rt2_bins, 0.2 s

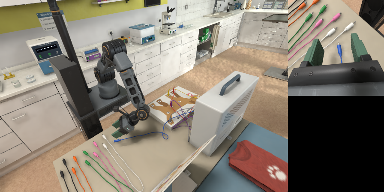R -101 -343 93, -71 46 -53, 55 84 -1, 60. Base. Camera -299 -886 699, 49 65 -58, 75 -65 -8

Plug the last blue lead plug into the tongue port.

0 128 128 124 128 128 129 191 128 128 128
